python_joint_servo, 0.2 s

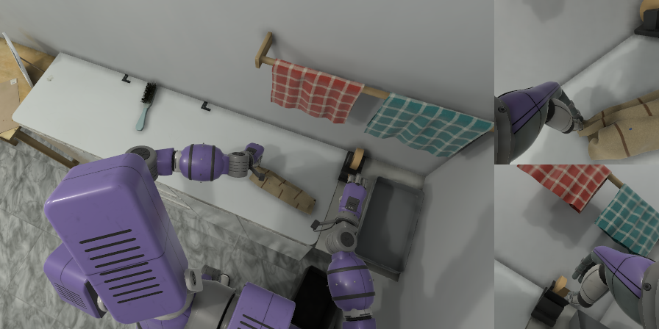R joints 17 55 -19 113 -20 -32 73, 530 -305 947, 64 -1 -77, 77 -1 64, 26, tips 15 26 124, 21 67 125, 4 67 125, -13 68 122. L joints 80 25 -90 91 29 -69 78, 526 32 844, -5 0 -100, -100 1 5, 0, tips 14 -38 125, 20 -50 125, 3 -48 125, -13 -47 121. Torso joints 484. Base. Camera 144 -190 1965, 30 21 -93, 39 -92 -8
right.servo_j([0.297, 0.953, -0.338, 1.975, -0.344, -0.554, 1.280])
right.gripper.move(0.026)
right.move_thumb(0.015, 0.026, 0.124)
right.move_index(0.021, 0.067, 0.125)
right.move_middle(0.004, 0.067, 0.125)
right.move_ring(-0.013, 0.068, 0.122)
left.servo_j([1.401, 0.435, -1.565, 1.583, 0.513, -1.198, 1.356])
left.gripper.move(0.000)
left.move_thumb(0.014, -0.038, 0.125)
left.move_index(0.020, -0.050, 0.125)
left.move_middle(0.003, -0.048, 0.125)
left.move_ring(-0.013, -0.047, 0.121)
torso.move(0.484)
base.move(0.000, 0.000, 0.000)

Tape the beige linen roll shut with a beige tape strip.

right.servo_j([0.297, 0.953, -0.337, 1.976, -0.344, -0.554, 1.280])
left.servo_j([1.438, 0.424, -1.569, 1.553, 0.610, -1.201, 1.313])
left.move_thumb(0.017, -0.058, 0.119)
left.move_index(0.020, -0.041, 0.122)
left.move_middle(0.004, -0.044, 0.123)
